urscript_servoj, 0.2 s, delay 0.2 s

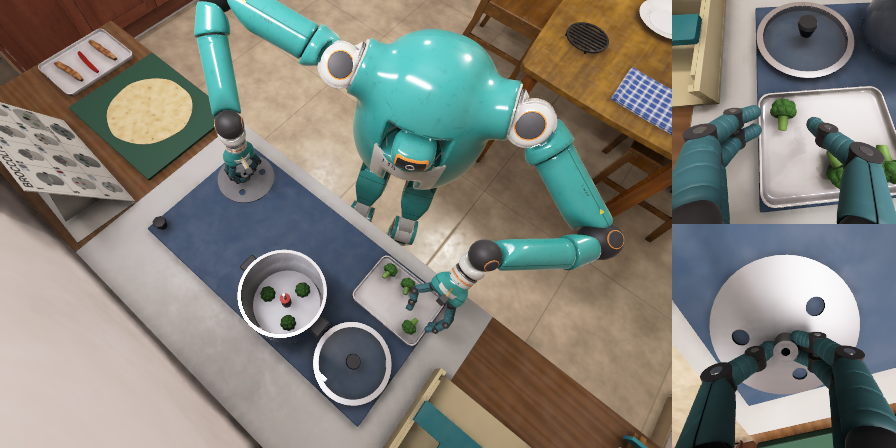R joints 61 118 -85 131 -93 49 -112, 253 -456 34, 1 0 -100, 80 -61 1, 15, tips 0 -17 145, 12 15 146, -12 15 146. L joints 51 63 -45 125 -135 66 -48, 498 159 83, 57 -28 -77, -47 -88 -2, 50, tips 0 34 146, 12 -33 147, -12 -33 146. Torso joints 467. Base. Camera 731 -32 1028, -39 -10 -92, -33 94 4
servoj([1.0703, 2.0513, -1.4868, 2.2851, -1.6285, 0.8568, -1.9588]) # right
rq_move(225) # right
set_thumb([0.000, -0.017, 0.145]) # right
set_index([0.012, 0.015, 0.146]) # right
set_middle([-0.012, 0.015, 0.146]) # right
servoj([0.8928, 1.0937, -0.7776, 2.1874, -2.3615, 1.1544, -0.8320]) # left
rq_move(153) # left
set_thumb([0.000, 0.034, 0.146]) # left
set_index([0.012, -0.033, 0.147]) # left
set_middle([-0.012, -0.033, 0.146]) # left
set_torso([0.467])
set_base([0.000, 0.000, 0.0000])

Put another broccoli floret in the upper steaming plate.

servoj([1.0881, 2.0824, -1.4603, 2.2972, -1.5823, 0.8898, -1.9845]) # right
rq_move(254) # right
set_thumb([0.000, 0.005, 0.134]) # right
set_index([0.012, -0.002, 0.139]) # right
set_middle([-0.012, -0.002, 0.139]) # right
servoj([0.8918, 1.0946, -0.7775, 2.1878, -2.3616, 1.1535, -0.8320]) # left
rq_move(152) # left
set_index([0.012, -0.034, 0.147]) # left
set_base([0.000, 0.000, 0.0001])
